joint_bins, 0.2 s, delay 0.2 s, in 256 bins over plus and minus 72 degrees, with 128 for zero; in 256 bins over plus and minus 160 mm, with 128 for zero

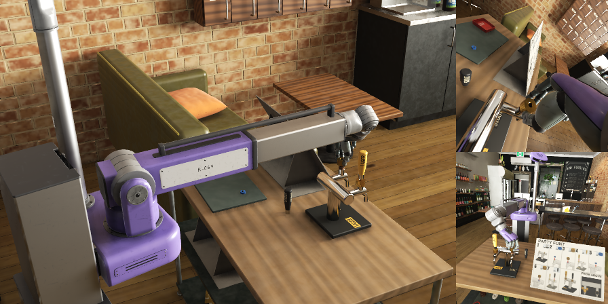R joints 8 91 282 36 -84 -80, 829 4 989, 0 0 -100, 34 94 0, 23, tips 16 28 122, 24 66 123, 6 65 122, -8 28 64, -17 31 56. Torso joints 681. Base. Camera -367 -1189 1886, 46 76 -46, 84 -54 -4

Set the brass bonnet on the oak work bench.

128 129 105 127 131 134 22 127 130 127 128 128 128 128 128 128 128 128 128 128 128 128 128 128 128 128
